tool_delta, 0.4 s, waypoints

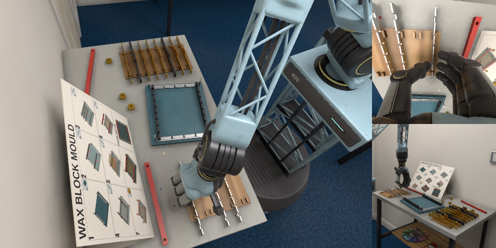R 103 744 208, -9 100 -2, -95 -9 -31, 11, tips 0 -18 176, 30 16 178, 0 16 178, -30 16 178. Camera 1610, 10 86 51, 99 -11 0

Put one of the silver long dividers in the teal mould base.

R501497536499502499501t500500499i500500500m500500499r500500500
